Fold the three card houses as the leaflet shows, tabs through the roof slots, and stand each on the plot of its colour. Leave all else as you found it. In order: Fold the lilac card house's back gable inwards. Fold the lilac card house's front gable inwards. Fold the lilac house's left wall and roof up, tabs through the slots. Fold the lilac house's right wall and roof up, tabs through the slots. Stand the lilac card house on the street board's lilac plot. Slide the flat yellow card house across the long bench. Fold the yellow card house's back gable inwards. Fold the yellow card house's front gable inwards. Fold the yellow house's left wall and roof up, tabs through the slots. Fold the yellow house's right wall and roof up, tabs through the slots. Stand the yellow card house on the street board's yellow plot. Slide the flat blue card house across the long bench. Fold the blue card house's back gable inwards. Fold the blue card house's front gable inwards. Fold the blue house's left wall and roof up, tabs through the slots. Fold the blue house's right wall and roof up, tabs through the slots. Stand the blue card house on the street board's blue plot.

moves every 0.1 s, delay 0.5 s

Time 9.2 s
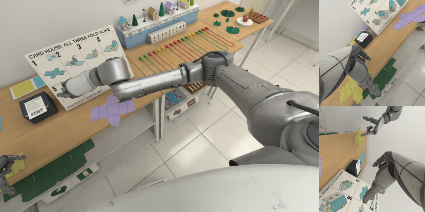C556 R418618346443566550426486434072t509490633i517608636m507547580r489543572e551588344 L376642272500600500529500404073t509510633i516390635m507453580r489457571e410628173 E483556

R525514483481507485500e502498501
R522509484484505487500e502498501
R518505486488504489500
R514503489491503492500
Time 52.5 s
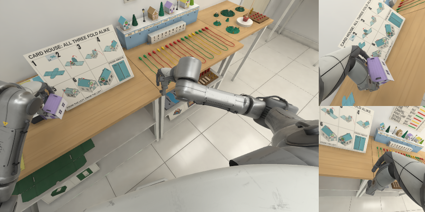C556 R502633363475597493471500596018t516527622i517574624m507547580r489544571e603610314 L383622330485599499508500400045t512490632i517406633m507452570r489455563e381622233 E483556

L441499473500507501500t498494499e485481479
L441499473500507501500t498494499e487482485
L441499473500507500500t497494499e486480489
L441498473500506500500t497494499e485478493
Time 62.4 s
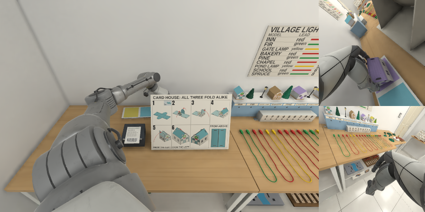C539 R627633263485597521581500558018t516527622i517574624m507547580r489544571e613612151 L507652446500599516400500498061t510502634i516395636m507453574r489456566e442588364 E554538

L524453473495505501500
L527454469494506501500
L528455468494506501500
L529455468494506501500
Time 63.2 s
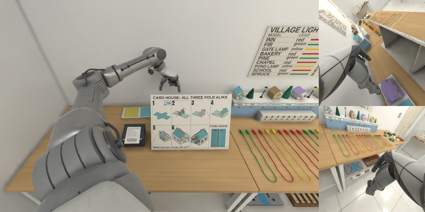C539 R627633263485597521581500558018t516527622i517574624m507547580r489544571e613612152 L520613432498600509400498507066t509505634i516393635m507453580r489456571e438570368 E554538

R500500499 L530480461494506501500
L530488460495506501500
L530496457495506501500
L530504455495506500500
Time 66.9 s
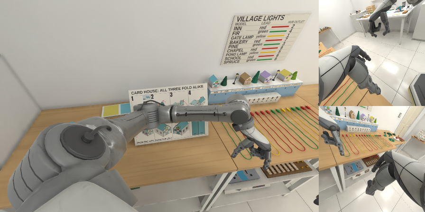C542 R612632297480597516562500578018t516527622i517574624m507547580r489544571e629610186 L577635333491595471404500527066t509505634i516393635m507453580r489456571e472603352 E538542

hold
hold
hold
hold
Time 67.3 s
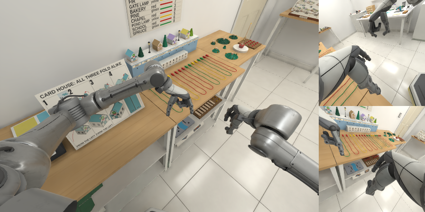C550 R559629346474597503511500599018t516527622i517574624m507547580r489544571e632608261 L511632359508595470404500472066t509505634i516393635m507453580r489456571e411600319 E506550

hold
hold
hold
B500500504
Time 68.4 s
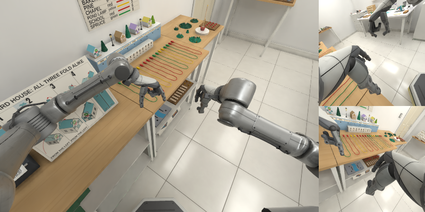C552 R544628353474597500499500600018t516527622i517574624m507547580r489544571e626607279 L494631359512595472408499460066t509505634i516393635m507453580r489456571e400600306 E499551

B497500555
B497499560
L499499498 B497499565
B497499570
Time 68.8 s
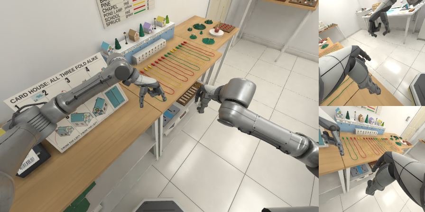C552 R544628353474597500499500600018t516527622i517574624m507547580r489544571e626607280 L494631359512595472408500460066t509505634i516393635m507453580r489456571e399600305 E499551

B497499573
B496499576
B496499579
B496499582
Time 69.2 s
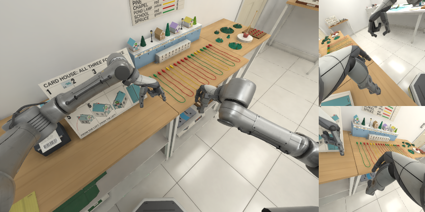C552 R544628353474597500499500600018t516527622i517574624m507547580r489544571e626607281 L494631359512595472408500460066t509505634i516393635m507453580r489456571e398600304 E499551

B496499583
B496499584
B496499584
B496499584
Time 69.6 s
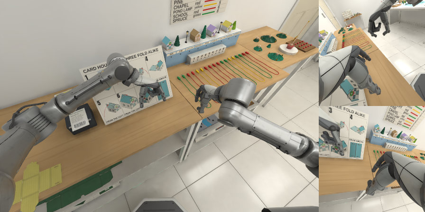C552 R544628353474597500499500600018t516527622i517574624m507547580r489544571e625607281 L494631359512595472408500460066t509505634i516393635m507453580r489456571e398600304 E499551

B497499583
B497499581
B496499580
B496499577
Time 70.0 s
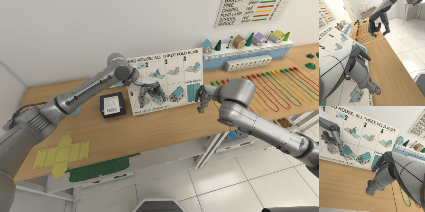C552 R544628353474597500499500600018t516527622i517574624m507547580r489544571e625607282 L494631359512595472408500460066t509505634i516393635m507453580r489456571e398600304 E499551

B497500574
B497500570
B497499566
B497499561
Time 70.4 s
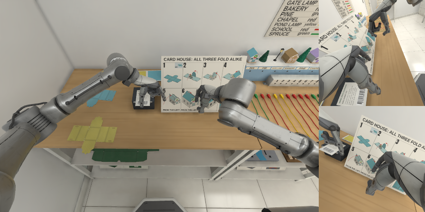C552 R544628353474597500499500600018t516527622i517574624m507547580r489544571e625607281 L494631359512595472408500460066t509505634i516393635m507453580r489456571e398600304 E499551

B497499556
B497500551
B498500545
B498499538
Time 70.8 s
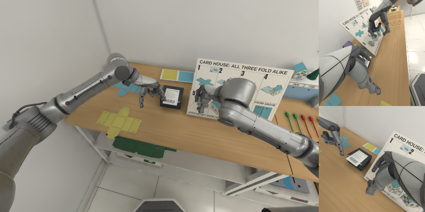C552 R544628353474597500499500600018t516527622i517574624m507547580r489544571e626607281 L494631359512595472408500460066t509505634i516393635m507453580r489456571e399600304 E499551

B499499532
B499500525
B499500518
B499500511
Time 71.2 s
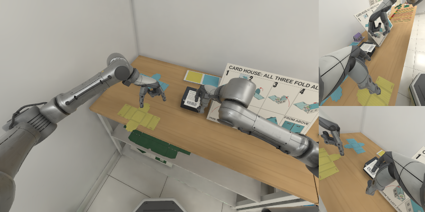C552 R544628353474597500499500600018t516527622i517574624m507547580r489544571e626607280 L494631359512595472408500460066t509505634i516393635m507453580r489456571e399600306 E499551

B500500505
hold
hold
hold
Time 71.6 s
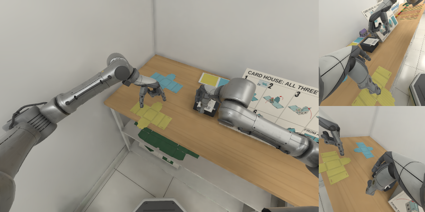C552 R544628353474597500499500600018t516527622i517574624m507547580r489544571e627607279 L494631359512595472408500460066t509505634i516393635m507453580r489456571e400600307 E499551

hold
R499500499 L499500498
hold
hold
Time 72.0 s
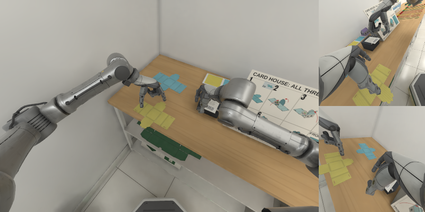C552 R544628353474597500499500600018t516527622i517574624m507547580r489544571e627607278 L494631359512595472408500460066t509505634i516393635m507453580r489456571e401600307 E499551

hold
L499520505t500503500i500497500
L498541511t499505499i500495499
L498549512
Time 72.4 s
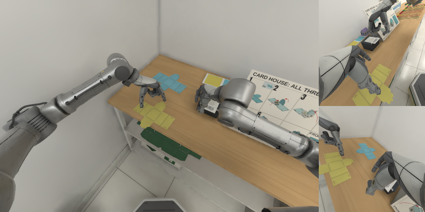C552 R544629353474597500499500600018t516527622i517574624m507547580r489544571e627607278 L494632359512595472408500460066t509505634i516393635m507453580r489456571e401600307 E499551

L497547511
L498540510
L498532507
R500499498 L498520504
L499510501
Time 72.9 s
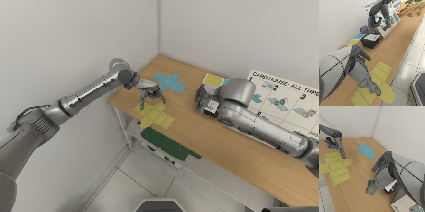C552 R544629353474597500499500600018t516527622i517574624m507547580r489544571e627607278 L494643362512595471408499461072t509509633i516388634m507453580r489456571e404604306 E499551

L500503500
hold
hold
hold
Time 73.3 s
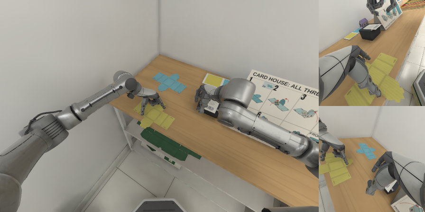C552 R544629353474597500499500600018t516527622i517574624m507547580r489544571e627607278 L493659366512595471408499461073t509510633i516388634m507453580r489456571e409608305 E499551

hold
hold
L498499499
hold
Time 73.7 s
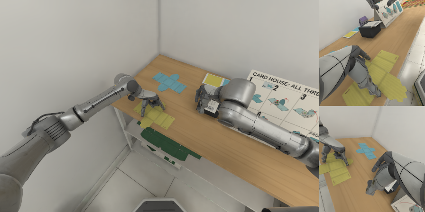C552 R544629353474597500499500600018t516527622i517574624m507547580r489544571e627607278 L493661367512595472408500460073t509510633i516388634m507453580r489456571e409609305 E499551

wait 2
L499503499500499500500
L499507499500498500500
L499508498
L500506499500499500500
L505503503500494499500
L509502506500488499500
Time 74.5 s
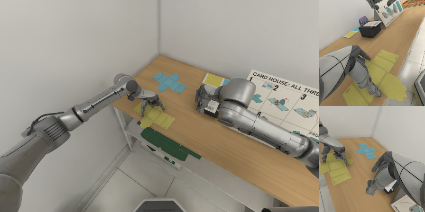C552 R544629353474597500499500600018t516527622i517574624m507547580r489544571e627607278 L493661367512595472408500460073t509510633i516388634m507453580r489456571e409609304 E499551

L511502507501486499500t501496501
L512501508501485499500t501495502
L513501508501485499500t501493502
L513501507501485499500t501492502
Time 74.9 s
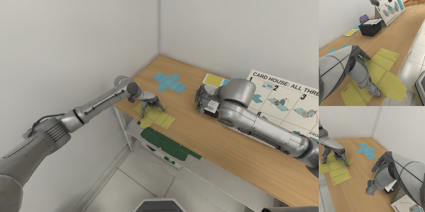C552 R544628353474597500499500600018t516527622i517574624m507547580r489544571e627607278 L493664368512595472410499457075t509512632i517388634m507453580r489456571e410610304 E499551

L513501507501485499500t501492502
L512502508501485499500t501492502i500501500
L512502507501486499500
L511502506501487499500t501491502
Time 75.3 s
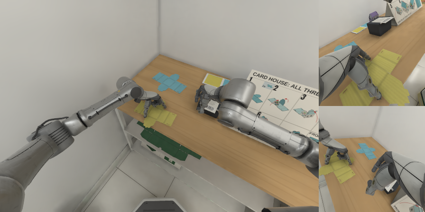C552 R544629353474597500499500600018t516527622i517574624m507547580r489544571e627607278 L498664372518595475421500439077t508514632i517388634m507453580r489456571e413614302 E499551

L508502504501490499500
L505502502501493500500i500499500
Lt501494501
L501502499501499499500t501495501
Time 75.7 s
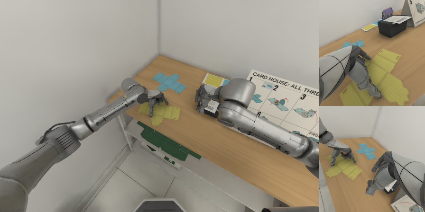C552 R544629353474597500499500600018t516527622i517574624m507547580r489544571e627607278 L503664376523595480435499424075t508513632i516389634m507453580r489456571e418618300 E499551

hold
hold
R489507499501487499500 L500492499t501491502i499503501
R478514499501475498500 L499483499501499498500t502488502i500507501
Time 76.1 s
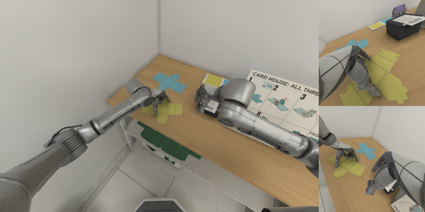C552 R544629353474597500499500600018t516527622i517574624m507547580r489544571e627607278 L506664378525595482446499416073t509510632i516388634m507453580r489456571e422620299 E499551

R474515499502471498500 L494484499500494496500t502489501i500510501
R473515498502470498500 L488491499498489494500t502489499i500510500
R472515497502470498500 L485494499497486493500t502491496i500510500
R473515498502470499500 L484497498497485493500t502491493i500510497
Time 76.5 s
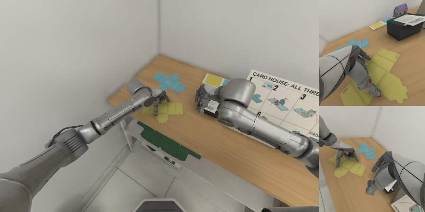C552 R542630353475597498491500600018t516527622i517574624m507547580r489544571e627607279 L506663378525595482446499416069t509506633i516388634m507453580r489456571e422620299 E499551

R473516498501470499500 L485498498497485493500t502491491i500510494
R473516498501470499500 L485498499497485493500t501495494i500510490
R473515498502470498500 L485498499498485493500t501496496i500505494
R474515498502470498500 L485500499498486494500t501498497i500504495
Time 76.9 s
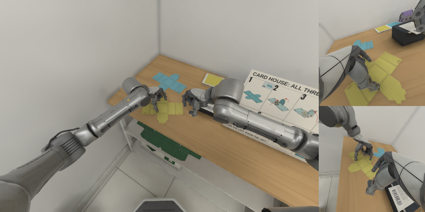C552 R531637352481598490449499586018t516527622i517574624m507547580r489544571e626602285 L503658378535593484458500409048t512492633i516401635m507453580r489456571e419623294 E499551

R474516498502471499500 L486503498498489495500t501498498i500503497
R475517498502473499500 L487506498498491496500t500499500i500501500
R477519498501477499500 L489509499499494497500t500491502i501511498m500500498r500500498
R480521498501482499500 L491510499500497498500t500501501i500501499m500499500r500501500
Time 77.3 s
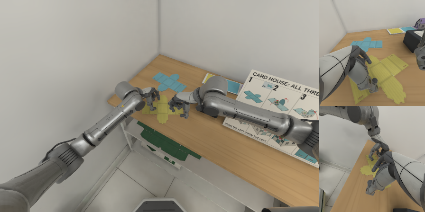C552 R520645351490598486417499555018t516527622i517574624m507547580r489544571e620597297 L497657378547588490480500402033t514483625i516415626m507453580r489456571e418629285 E499551

R484522498501488499500 L493508499t499500500i500499500r500500501
R488521498501492499500 L496504499500499500500t500503498i500495500m500500501r500500501
R492515498500495499500 Li500498500
R496509498500497500500
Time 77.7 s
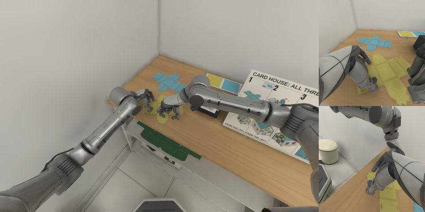C552 R510653351498599485402501518018t516527622i517574624m507547580r489544571e609595308 L492659378554584495494498400028t514480624i516419625m507453580r489456571e419633279 E499551

R498504499
hold
hold
L500500499
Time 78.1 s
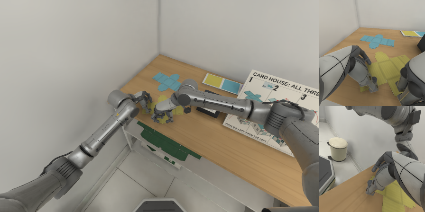C552 R505662350502599486400502504018t516527622i517574624m507547580r489544571e601598311 L490662378555584496496497400028t515480623i517418624m507453580r489457571e419633278 E499551

L501504499
L501508500500499500500
L501508500
L500507499
L500507498
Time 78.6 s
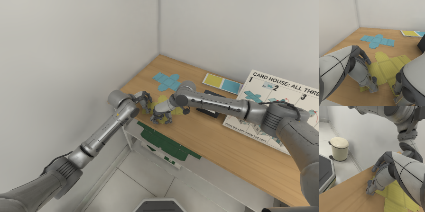C552 R504664350501599486400502502018t516527622i517574624m507547580r489544571e601598311 L490662378555584496496498400029t515480622i517418624m507453580r489457571e419633278 E499551

L500507498
L500509498
L500510499
L499511499i499500501
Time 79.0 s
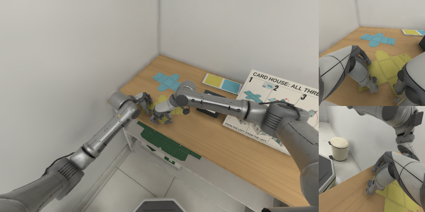C552 R504664350501599486400502503018t516527622i517574624m507547580r489544571e601598311 L490665378555584496496498400029t515481622i517418623m507453580r489457571e420634277 E499551

L499511498
Lt500500502
hold
Li498499502
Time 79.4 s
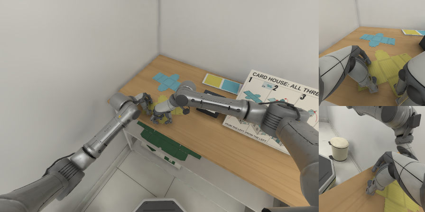C552 R504664351501599486400502503018t516527622i517574624m507547580r489544571e600598312 L490666379555584497497498400029t515481621i517418623m507453580r489457571e420634278 E499551

Lt500499503
R501499500 L500511498 B500500501
R503499499500501500500 L503511497499501501500 B501500504
R506500498500502500500 L507512497499502501500i498498502 B502499508
R508500498500502500500 L510512497499502500500 B502498511
R508500498500502500500 L510512497499502500500 B502498511
R506500498 L507512496 B502499508
hold
